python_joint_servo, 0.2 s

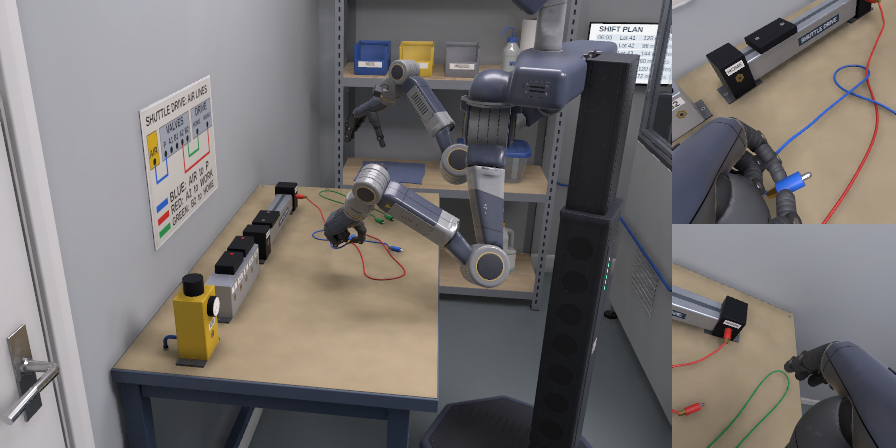R joints -50 59 41 95 -42 -97 -10, 545 -63 227, 0 0 -100, 100 0 0, 96, tips 15 -12 123, 21 106 124, 4 106 125, -13 107 122, -28 104 102. L joints 106 24 -71 115 53 -94 -1, 365 316 81, -7 -39 -92, -99 -7 11, 1, tips 18 -36 106, 19 -58 108, 6 -45 63, -10 -43 56, -22 -42 51. Torso joints 628. Base. Camera -366 1553 725, 49 -78 -38, -85 -53 0
right.servo_j([-0.869, 1.025, 0.715, 1.655, -0.733, -1.696, -0.182])
right.gripper.move(0.096)
right.move_thumb(0.015, -0.012, 0.123)
right.move_index(0.021, 0.106, 0.124)
right.move_middle(0.004, 0.106, 0.125)
right.move_ring(-0.013, 0.107, 0.122)
right.move_little(-0.028, 0.104, 0.102)
left.servo_j([1.856, 0.410, -1.246, 2.014, 0.930, -1.637, -0.021])
left.gripper.move(0.001)
left.move_thumb(0.018, -0.036, 0.106)
left.move_index(0.019, -0.058, 0.108)
left.move_middle(0.006, -0.045, 0.063)
left.move_ring(-0.010, -0.043, 0.056)
left.move_little(-0.022, -0.042, 0.051)
torso.move(0.628)
base.move(0.000, 0.000, 0.000)

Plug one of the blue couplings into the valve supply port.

left.servo_j([1.810, 0.333, -1.114, 2.021, 0.823, -1.664, 0.015])
left.gripper.move(0.000)
left.move_thumb(0.020, -0.054, 0.095)
left.move_index(0.021, -0.042, 0.097)
left.move_ring(-0.011, -0.043, 0.056)
left.move_little(-0.021, -0.041, 0.051)
